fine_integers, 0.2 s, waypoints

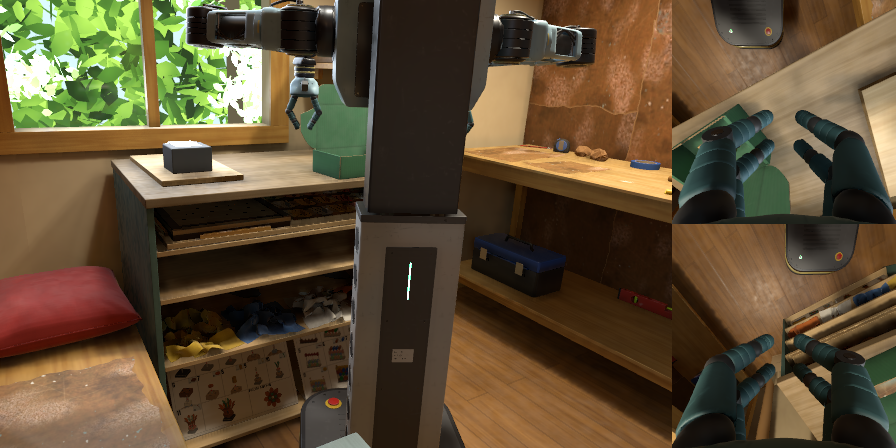R 400 -229 1001, -1 0 -100, 0 100 0, 19, tips 19 -18 131, 19 18 131, -19 18 131, -19 -18 131. L 403 224 1021, 0 0 -100, 0 100 0, 22, tips 19 19 131, 19 -19 131, -19 -19 131, -19 19 131. Base. Camera -1110 222 1180, 95 -7 -29, -6 -100 4
40014,-22929,100122,-5,-31338,25,1940,1855,-1781,13120,1857,1779,13123,-1857,1787,13126,-1857,-1785,13095,40327,22380,102089,-16,31379,40,2201,1858,1928,13132,1857,-1893,13134,-1857,-1866,13115,-1857,1896,13107,0,0,0

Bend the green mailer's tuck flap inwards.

40017,-22965,100113,-6,-31342,12,1991,1855,-1780,13153,1857,1834,13158,-1857,1768,13142,-1857,-1842,13130,40332,22344,102096,-15,31381,55,2187,1858,1935,13129,1857,-1931,13144,-1857,-1903,13125,-1857,1933,13117,1687,-4903,1235
